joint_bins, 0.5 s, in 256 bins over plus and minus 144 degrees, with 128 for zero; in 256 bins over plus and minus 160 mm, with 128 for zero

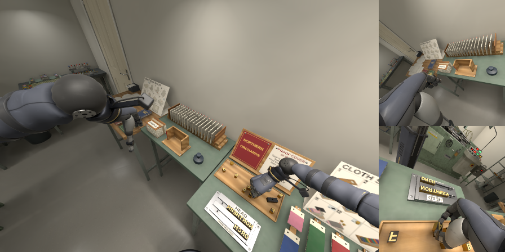R joints 19 67 -46 86 107 -68 -104, 367 -376 928, 0 -1 -100, -20 98 -1, 7, tips 15 31 124, 16 61 125, 6 44 64, -10 41 57, -22 41 52. L joints 98 48 -74 129 72 -97 77, 458 144 1320, 0 0 -100, -100 0 0, 96, tips 15 12 123, 21 -106 124, 4 -106 125, -13 -107 122, -28 -104 102. Torso joints 896. Base. Camera 135 -8 1617, 76 -7 -65, -10 -100 0

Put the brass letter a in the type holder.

129 125 120 148 112 128 137 0 128 128 128 128 128 128 128 129 128 128 130 127 128 128 128 128 128 128 128 128 128 128 255 128 128 128 128 128 128 128 128 128 128 128 128 128 128 128 128 128 128 128
